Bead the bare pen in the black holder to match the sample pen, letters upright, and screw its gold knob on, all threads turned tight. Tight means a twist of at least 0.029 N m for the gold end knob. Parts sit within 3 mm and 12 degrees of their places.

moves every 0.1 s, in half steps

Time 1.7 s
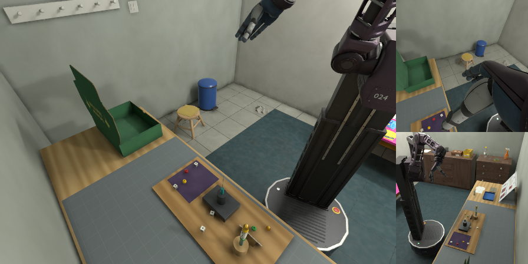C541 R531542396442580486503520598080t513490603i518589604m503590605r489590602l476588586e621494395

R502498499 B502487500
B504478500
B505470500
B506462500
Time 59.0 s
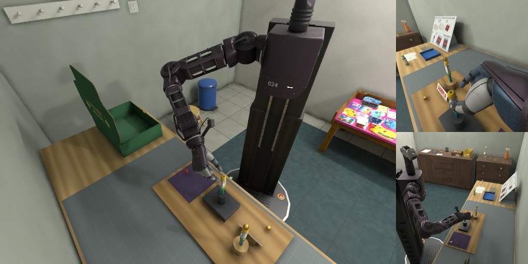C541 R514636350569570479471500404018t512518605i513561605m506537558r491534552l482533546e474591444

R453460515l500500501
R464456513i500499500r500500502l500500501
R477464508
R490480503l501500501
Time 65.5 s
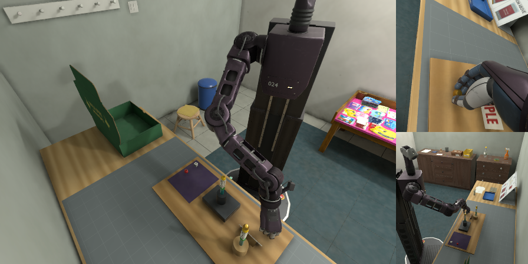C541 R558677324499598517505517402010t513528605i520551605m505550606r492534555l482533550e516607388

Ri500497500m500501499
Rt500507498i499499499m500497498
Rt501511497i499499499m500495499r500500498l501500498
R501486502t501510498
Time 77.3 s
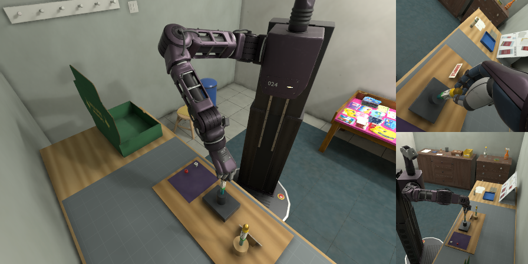C541 R518633348489598514562518424006t512531604i520552605m505547605r492534552l482533547e483549407

R503498501500568500500m500496498r500500498l501501498e517466490
R504500503500572500500e492514507
R503500501500590500500r500500498l500501498e469560522
R497498499498606501500
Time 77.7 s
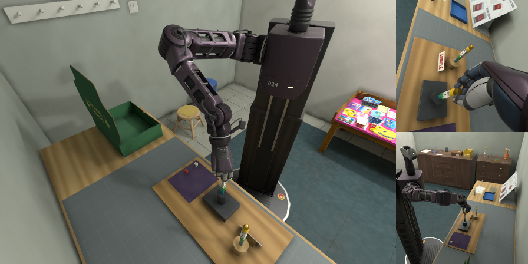C541 R519633349500598518503518402006t512530604i521551605m505547604r492534550l482534544e482549408

R497498499498614501500
R502498499498614501500i498493498m500497499r500501498l500501499
R503500498501616502500e532506450
R503500501501614502500e550480438
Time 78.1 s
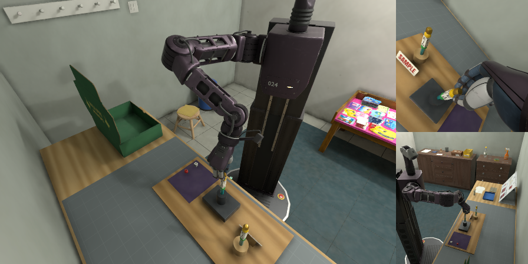C541 R519633348512598513438518424006t513531604i520551605m505547605r492534548l482535543e484555402

R501500502501612502500e568456432
R499500503501614502500e573448438
R499498503503614501500r500501499e573456446
R501498502503616501500e561474457
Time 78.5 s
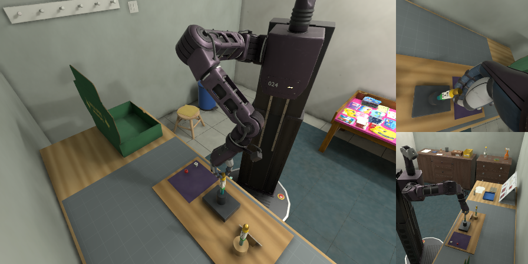C541 R519633348518598499402518503006t513531604i520551605m505547605r492535547l482535543e498546390

R501498502501616502500
R502498503501606502500e528508477
R502500503502588499500e537490477
R504498503502562499500e555466476
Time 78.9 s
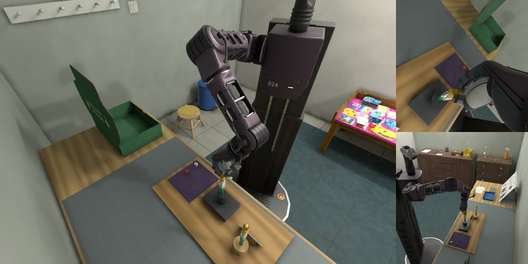C541 R519634348513598488426518565006t512530604i520551605m505546605r492535547l482535543e506545384

R504498500500532500500
hold
R500498500500502500500
hold
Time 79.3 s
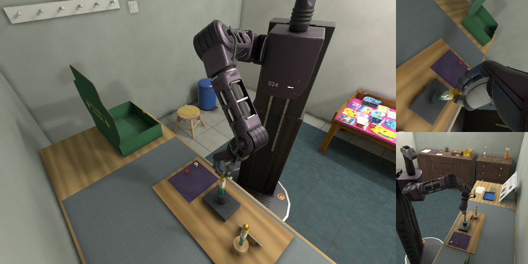C541 R519634348512598487432518571006t512530604i520551605m505547605r492535547l482535543e511542382

hold
R503498501500496500500t501510497m500498499
R501498502500490500500t500504499i499497499m500499500e504494500
R501498502500480500500t500499500i500501500m500501500
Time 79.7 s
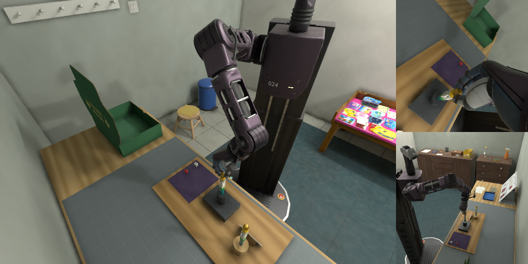C541 R519633348513598488429518568007t512530604i520552605m505547605r492535547l482535543e511542382

R501498502500464500500t500497500i500503500m500503500e495498503
R500498500500432500500t500496500i500505500m500505500e471508514
R500500500500404500500t500494500i500506500m500509500r500499502l500499501e452514525
R502498499500392500500t500494500i500502500m500509500r500499505l500500503e452508529
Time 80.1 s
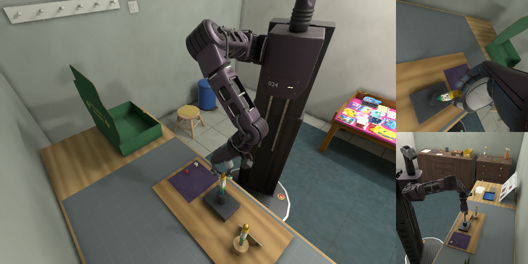C541 R518633348517598497404518522018t512525604i520557605m505554605r492535548l482535543e506542385

R503498498500390500500t500496500m501505500r500499505l500499503
R506498499500388500500i500499500l501498503e447506541
R506498499500388500500l501498503e429526554
R504500500499390498500r500500502l500499503e421548563
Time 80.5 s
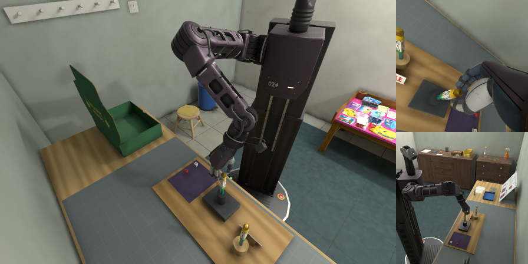C541 R519633348515598509413518453022t512522604i520556605m506557605r492534552l482533547e495545394

R502500499497390499500e424560568
R502500499497388499500e435554568
R503498501500390500500r500500502l500500501
R504498500500392500500e472512543
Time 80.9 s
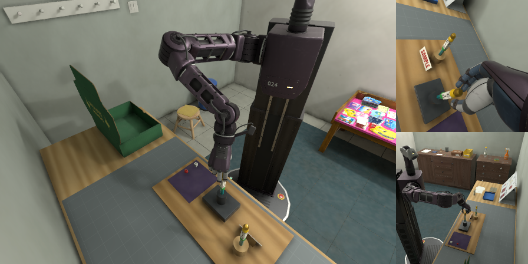C541 R519633348502598518483518403022t512522604i520556605m506557605r492534555l482533549e482553406

R504498500499396498500e478510535
R503500501499402498500
R503500501499408498500
R504500500500412500500e495522503
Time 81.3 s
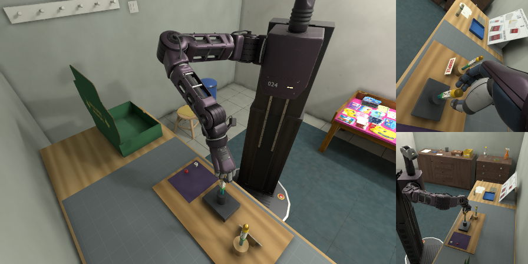C541 R519633348491598515550518415022t512522604i520556605m506557605r492534555l482533550e479554411

R504500500500412500500
R503500501500408500500
R503498501500400500500
R504498503500392500500
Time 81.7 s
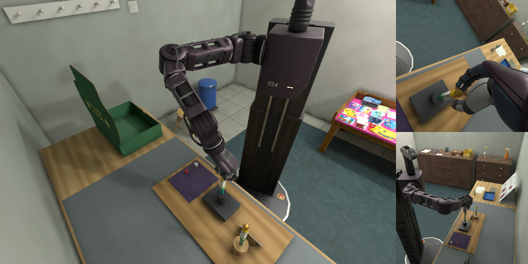C541 R518633348483598506593518466022t512522604i520556605m506557605r492534555l482533550e479563409

R504500503500388500500e524526457
R504500503500388500500
R504500503500388500500
R502500503500390500500
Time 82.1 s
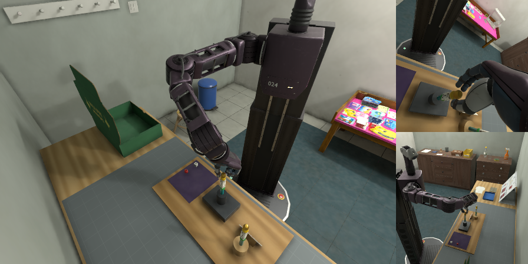C541 R519633348485599492588516544022t512522604i520556605m506557605r492534555l482533550e485568400

R501500502501406502500
R500498500499430503500
R500498500499462503500e535434469
R501498502
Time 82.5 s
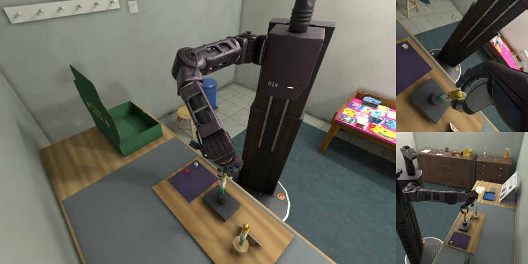C541 R519633348489599487562517577022t512522604i520556605m506557605r492534555l482533550e493561391

hold
R501500502500500500500
hold
hold
hold
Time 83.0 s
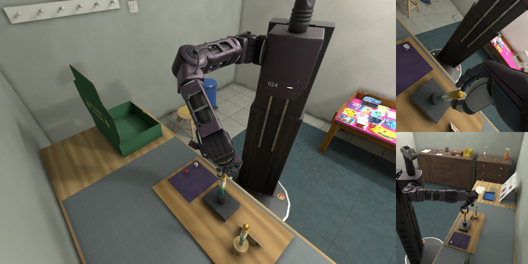C541 R518633348489599487562517577022t512522604i520556605m506557605r492534555l482533550e494559391

R505498502
R505498502
hold
hold
R503500501500504500500t501505500i500495500m500496500
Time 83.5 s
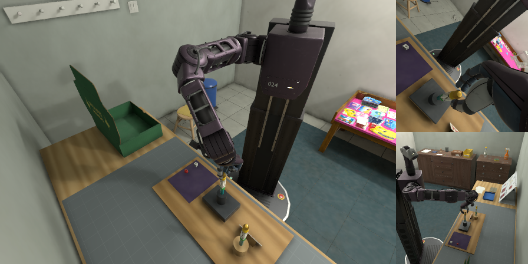C541 R519633348489599487562517577022t512522604i520556605m506557605r492534555l482533550e494559391

R503500501500508500500
R503498501500516500500i500495500m500495500
R504498500498530501500t500504500i500495500m500495500
R504498500498562501500t500504500i500495500m500495500e479490523
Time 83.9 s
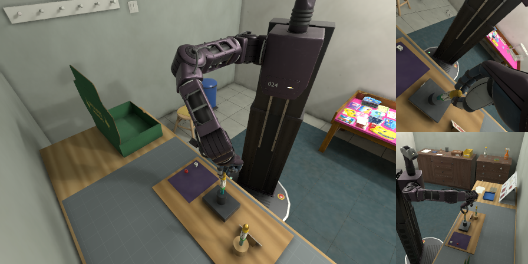C541 R519633348488598488571517568012t513527604i520551605m506552605r492534555l482533550e492559392

R503500501500594500500t500504500i500494500m500495500
R503500501500608500500t500501500i500498500m499500500e458498549
R502500499500612500500t501506498i499497499m499498499e457504554
R502498499500614500500t502512496i499496498m499497498r500500497l501500498
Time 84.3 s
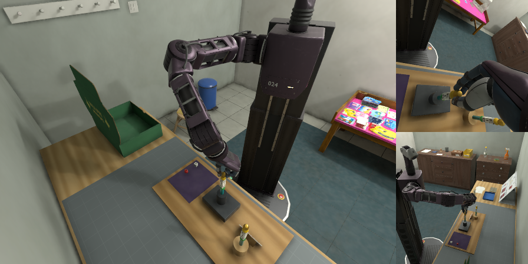C541 R519633348482598498597518514010t512527605i521548606m505550606r492534555l482533550e485558401

R502498499500612500500t502514495i498495497m500495497e473480545
R503498498497604499500t502512496i498494497e479482537
R503498498497598499500i498492497m500494497r500500498l501500498
R502498499499590498500m500494498r500500498
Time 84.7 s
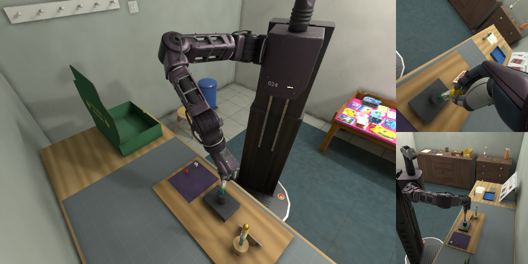C541 R519633348486598511573518434007t512529604i520549605m505550605r492534552l483533547e481552408

R503496501500578500500r500500498l500500498e524438489
R504498503502570499500e513470495
R504500503502576499500r499500498l500500498e488518511
R500500500500592500500e473562517
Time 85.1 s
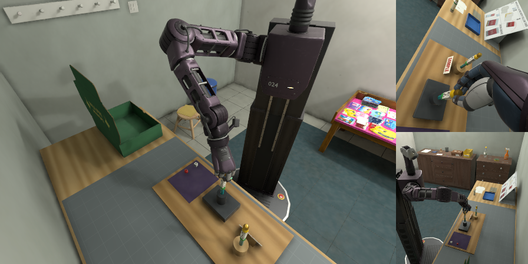C541 R519633349495598518529518406007t512529604i520549605m505549605r492534550l482533545e483547407

R497498499498608501500
R499498498498616501500r500501498l500501499
R502498499499616503500
R502500499501614502500e533506449
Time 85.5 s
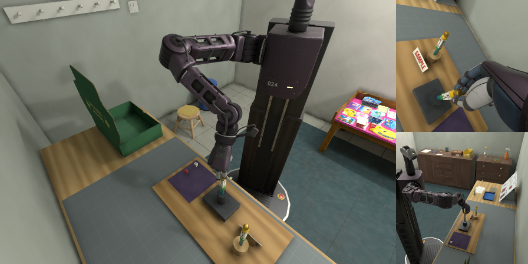C541 R519633348507598516462518409007t512529604i520549605m505549605r492534549l482533544e483556405

R501500502500614500500e547478441
R502500503501612502500e565450436
R502500503503614501500e578440435
R502498503503616501500e578452443
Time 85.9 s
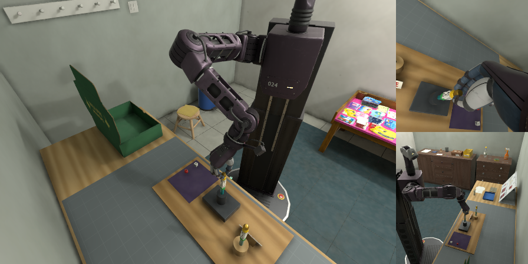C541 R519634348518598504405518475007t512529604i520549605m505549605r492535548l482534544e495548392

R502496503501614502500e562474456
R502496503501614502500e548492466
R504498503503604501500
R505500502502584499500e536494478
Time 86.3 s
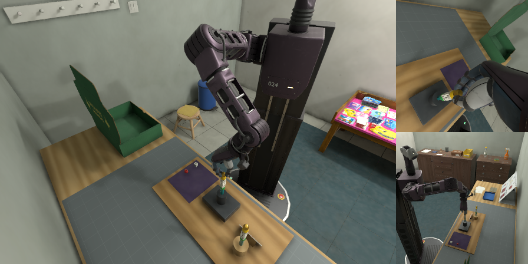C541 R519633348515598491416517551007t512529604i520549605m505549605r492535548l482534544e505546385

R504500503500558500500e550470479
R503496501498528501500
hold
hold
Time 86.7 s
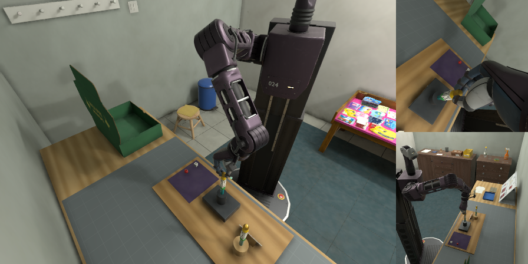C541 R519633348512598487432518571007t512529604i520549605m505549605r492535548l482534544e511542382

hold
hold
hold
R504498500500496500500t501507498i499495498m500496498r500501499
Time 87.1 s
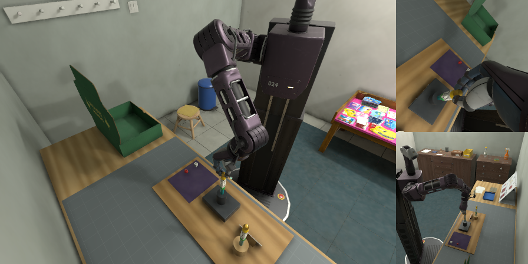C541 R519633348512598487432518571007t512529604i520549605m505549605r492535548l482534544e511542382

R503498501500492500500t500501500i500499500m500499500r500500499
R503498501500480500500t500498500i500502500m500502500r500499500
R503500501501464502500t500496500i500504500m500504500r500499500
R503500501500432500500t500494500i500507500m500507500r500500501l500500501e477502513
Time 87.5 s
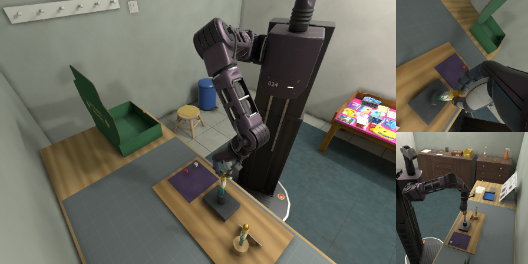C541 R519633348514598489422517561011t512527604i520551605m505551605r492534548l482534544e511541383

R502498499500404500500i500507500m500506500r500500503l500499503e454514524
R500498500500392500500t500497500i500504500m500504500r500499503e449510531
R502500499500390500500m500501500r500499505l500499505
R504500500500388500500r500500504e446508539
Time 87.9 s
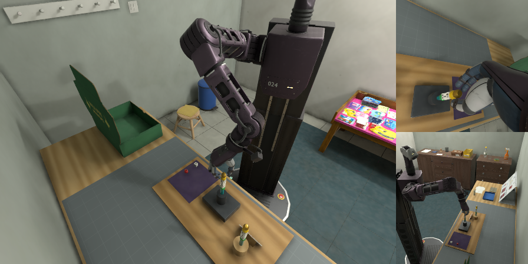C541 R519633348517598504403518482021t512522604i520557605m505556605r492533552l482533548e502542388

R506498499499390498500r500500503e430528551
R503500498499390498500r500500502e419548564
R502500499497390499500r500500502e424560568
R503500501497390499500e435550568
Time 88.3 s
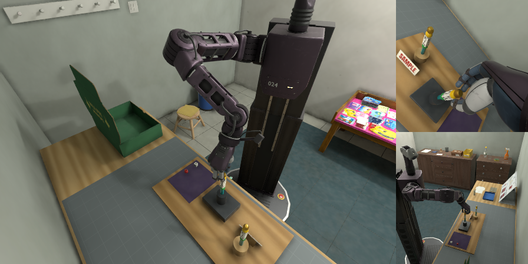C541 R519633348510598515446518418022t512522604i520557605m505556605r492534555l482533550e487551400

R503498501500390500500e454528558
R504500500500390500500e470516544
R504500500499392498500e478508535
R504500500499400498500
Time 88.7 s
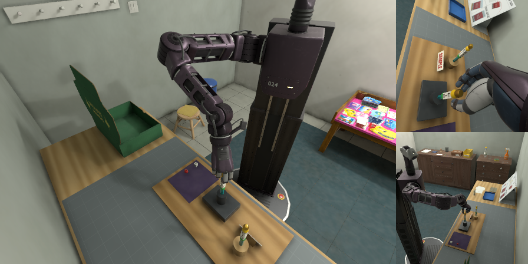C541 R519633348496598518521518404022t512522604i520557605m505556605r492534556l482533550e480555410

R502498499499410498500e497500506
R502498499500414500500
R503500501500412500500
R504500503500406500500
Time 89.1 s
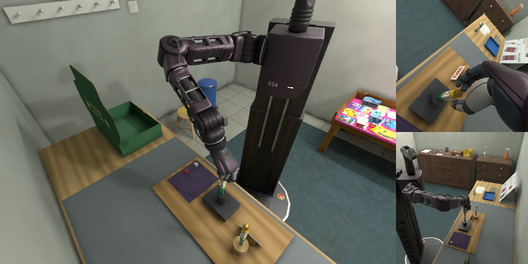C541 R519633348487598513568518429022t512522604i520557605m505556605r492534556l482533550e479557410

R504500503500398500500
R504500503500392500500
R504500503500388500500
R504498503500388500500e532516450
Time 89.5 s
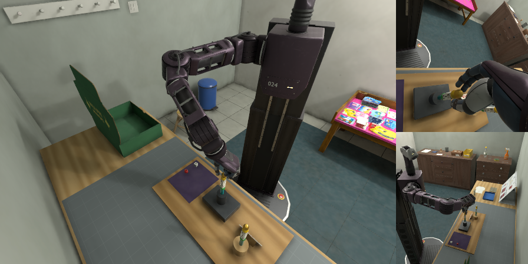C541 R519633348482598501598518496022t512522604i520557605m505556605r492534556l482533550e482567405

R504498503500388500500
R503498501500390500500
R501500502500406500500
R501500502499430503500
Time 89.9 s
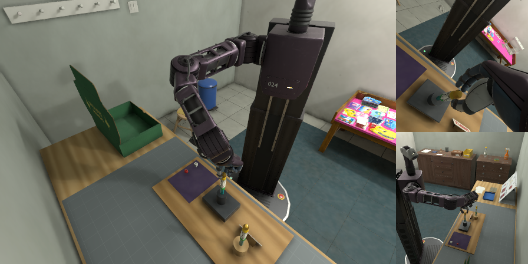C541 R519633348489599488571516569022t512522604i520557605m505556605r492534556l482533550e489567395

R500498500499460503500e538432465
hold
hold
hold
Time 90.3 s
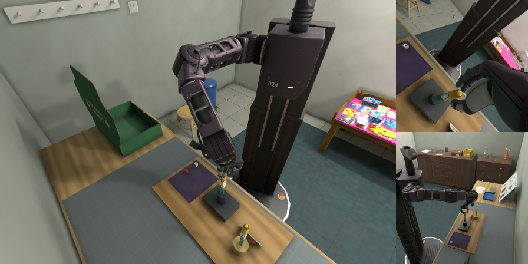C541 R519633348490599487562517577022t512522604i520557605m505556605r492534556l482533550e494559391

hold
hold
R505500502500504500500t500505500i500495500m500495500
R504500500500508500500
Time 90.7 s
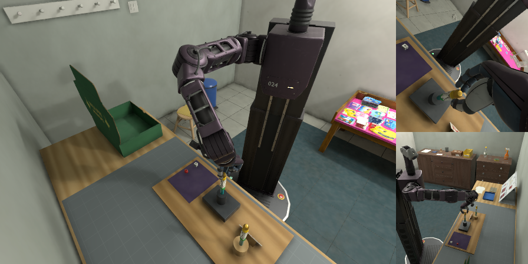C541 R519633348489599487563517576018t512524604i520555606m505554605r492534556l482533550e494559391

R503498501500516500500i500494500m500495500
R503498501498530501500t500504500i500494500m500495500
R503498501499562503500t500504500i500494500m500495500e479494521
R504500500500594500500t501500500i500494500m500495500
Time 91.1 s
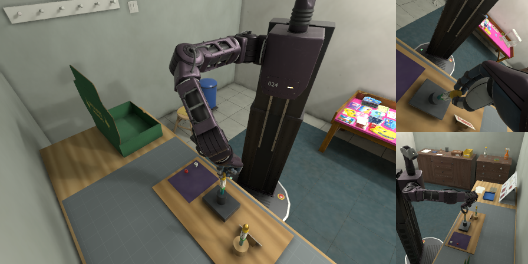C541 R519633348485598491584518551009t512527605i521549606m505549606r492534556l482533550e491558393

R504500500500610500500t501503499i499498499m500499499
R502498499500612500500t501508497i498497498m500498498r500500499e457502554
R502498499500612500500t502514496i498496498m500497498r500500497l501500498
R502498499499610498500i499494498m500495498e471484546
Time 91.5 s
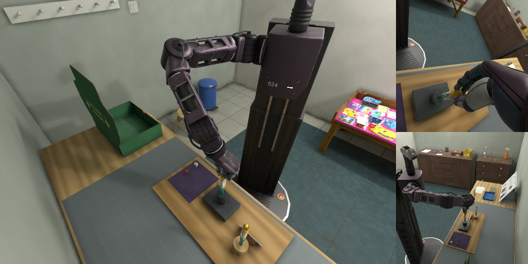C541 R519634348482598504597518483008t512528604i520549606m505549605r492534555l482533549e483557403

R502498499497604499500e481476536
R503498501498600501500i499493497r500500498l501500498
R503498501500588500500r500500498
R504498500499576498500r500500498l500500498e526440485
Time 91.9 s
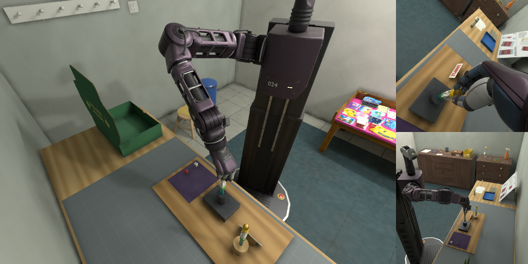C541 R519634348489598514557518420007t512529604i521549605m505549605r492534552l483533546e483548407

R504498500500568500500e511470496
R504500503502572499500r500500498l500500498e488516511
R501500502500590500500e469560522
R497498499498608501500
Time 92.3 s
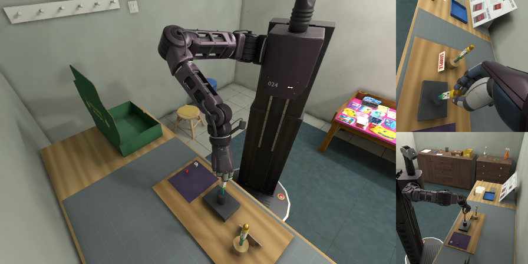C541 R519634349500598518504518402007t512529604i521549605m505549605r492533550l482533545e482550408

R497498499498614501500i498494498r500501498l500501499
R502498499500614500500
R503500501501612502500e531508453
R501500502501614502500e547482441
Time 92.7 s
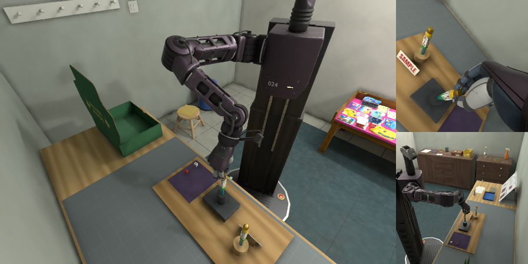C541 R519634348513598512431518430007t513529604i520549605m505549605r492534548l482534544e484555402

R501500502501614502500t501511496r499501499l500501499e566454433
R502498503501614502500e574448436
R502498503501614502500e571456446
R502498503501616502500e562474456
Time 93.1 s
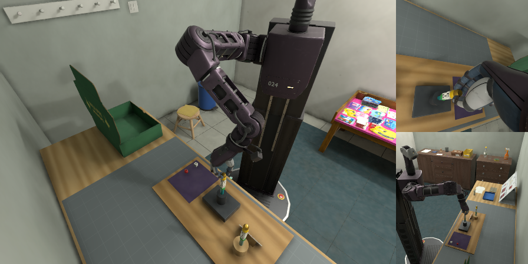C541 R519634348518598499402518502007t512529604i520549605m505549605r491535547l482535543e498547390

R504498503503614501500
R504498503502608499500e528506477
R505500504502588499500e540486478
R505498502500560500500e558462477
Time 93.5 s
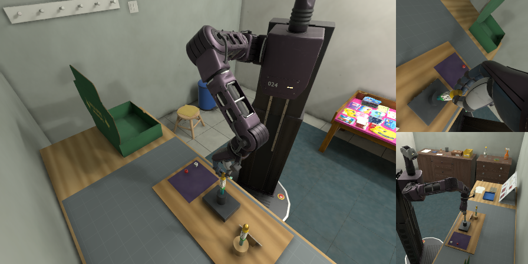C541 R519634348513598489427518565007t512529604i520549605m505549605r491535547l482535543e506545384

R504496500500532500500
Re518488495
hold
hold
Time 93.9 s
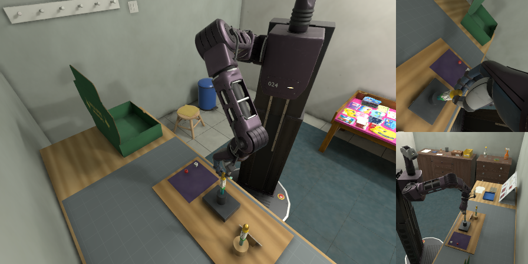C541 R519634348512598487433518572007t512529604i520549605m505549605r491535547l482535543e512541382

hold
R504498500500496500500t500509497i499494498r500501500
R503498501500490500500t500504499i499497499m500498499
R503498501500478500500t500499500i500501500m500501500r500499500e490500506
